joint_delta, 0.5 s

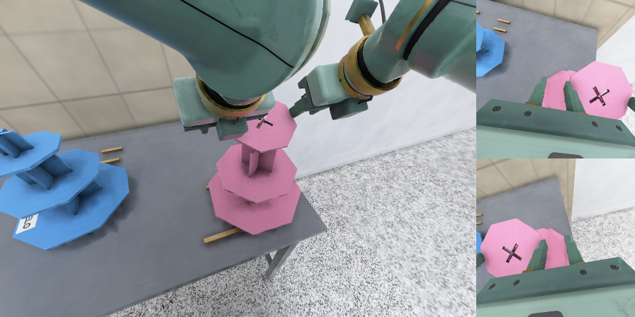R joints 103 44 -62 129 112 -116 -78, 487 -135 286, 62 20 -76, 30 -95 -1, 34. L joints 152 9 -107 117 131 -102 -30, 432 38 288, 60 23 -77, 33 -94 -3, 34. Torso joints 268. Base. Head 0 46. Camera 176 0 464, 70 0 -72, 0 -100 0

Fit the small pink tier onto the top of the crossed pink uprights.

R522482484459565492497502 L475518514473521508461502 B500500500
